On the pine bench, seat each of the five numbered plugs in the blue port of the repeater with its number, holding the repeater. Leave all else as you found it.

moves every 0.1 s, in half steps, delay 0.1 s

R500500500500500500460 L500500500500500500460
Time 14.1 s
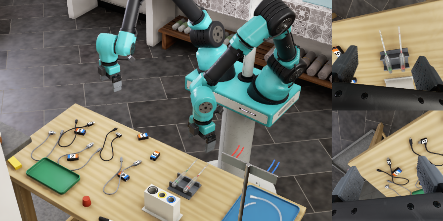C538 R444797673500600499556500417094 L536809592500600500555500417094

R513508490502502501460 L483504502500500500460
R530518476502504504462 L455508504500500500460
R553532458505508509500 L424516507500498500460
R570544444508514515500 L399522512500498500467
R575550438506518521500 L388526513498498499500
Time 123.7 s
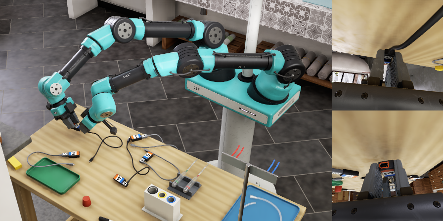C538 R404832647544587477547500588024 L415832642448581527454500411015

L491500505
L484498510501500506500
L480496515502500507500
L479496516502500507500
L478496518502502510500
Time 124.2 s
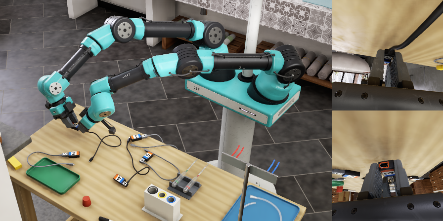C538 R402831648542588477547500588024 L414832643448581527453500411015

hold
hold
L492500506502498501500
L500500500500498500500
L504502495500498500500
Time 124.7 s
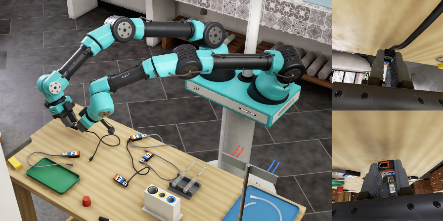C538 R402831649542588477547500588024 L413831643448581527453500412015

R512504492498500496500 L505502494500498497500
L504502495
hold
hold
R503500500
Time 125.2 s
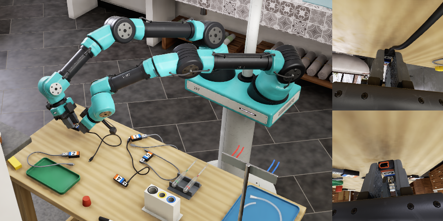C538 R404832647544587477547500588024 L415832642449582527454500411015

hold
L501500498500500503500
L504500495
hold
L500500500
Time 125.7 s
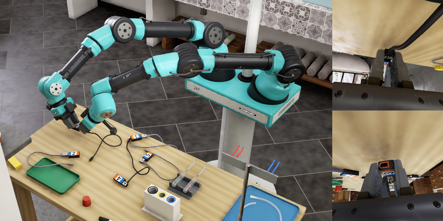C538 R404832647544587477547500588024 L415832642448581527454500411015

hold
L497500500
hold
L497500500
L497498500
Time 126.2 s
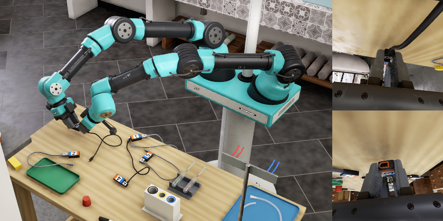C538 R404832647544587477547500588024 L415832642448581527454500411015

L497498503
L497500503
L497504503500500503500
L497502503
L496500502
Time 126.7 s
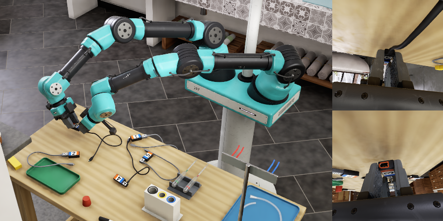C538 R404832648544587477547500588024 L415832642447581527454499411015

L492498504
L491500505
L487498510500500503500
L483498514502502507500
L482496516
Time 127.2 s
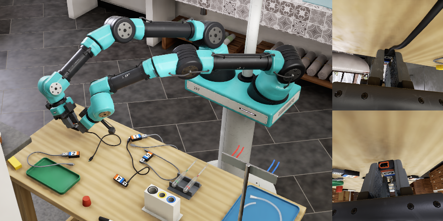C538 R403832648543587477547500588024 L413832643447580527453499412015

L482496516504502508500
L486496514
L490498509502500504500
L497500503500500500500
L505502497501500498500
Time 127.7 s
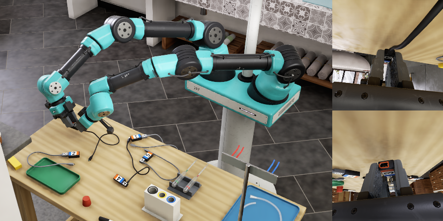C538 R403831648543587477547500588024 L412831644446580527453499412015

L509502492500498497500
L510502491498498496500
L508502494
hold
hold
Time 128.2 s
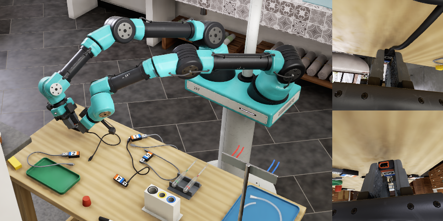C538 R405832647545586476547500588024 L414832643448581527454500411015

hold
R497508503 L498508499500500500500
R497518503 L497518500
R499524502 L497524500
R499526502 L498526499
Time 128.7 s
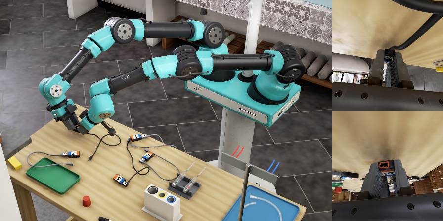C538 R404835647544587476547500588024 L413835643448581527454500411015

R500522500 L500522500
R500514500498500499500 L500514500
R500508500 L500508500
R500506500500500500515 L500506500500500500515
hold
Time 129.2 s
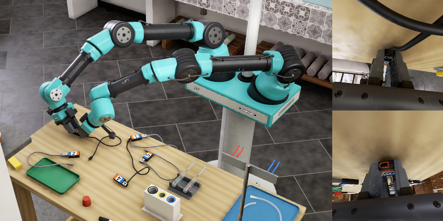C538 R404839647545586476547501588024 L413839643448581527454500411015

hold
hold
hold
hold
R489480507 L511480493
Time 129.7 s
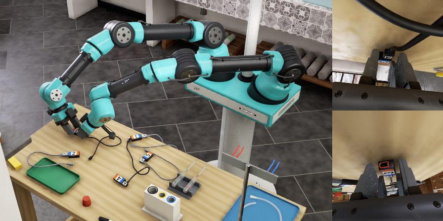C538 R404839647544586476547500588039 L413839643448581527454500411030

R477460512 L524462486500502500500
R469446516 L534452478496506499500
R465438517 L540456471490510497500
R454414524 L556450451482522493500
R447400526500500500540 L574450429475534490540
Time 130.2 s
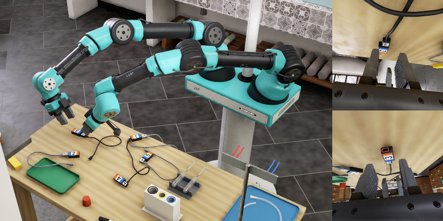C538 R395823652544586476547501588039 L424827635452584525446494416030

R457416521500500500540 L580454419469540487540
R472442515501500498540 L582460414466544485540
R486474507501500498540 L583466413468546482540
R496494502 L583470410471546479540
L584474406474546478500
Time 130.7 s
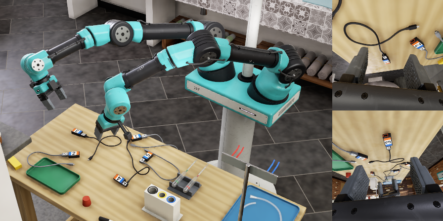C538 R388809656544586476547500588081 L446816611473595515416484449072

R500500500 L582476407477542478500
L585474404478540476500
L582476404482536478500
L580478403487530481500
L579480405488524483500
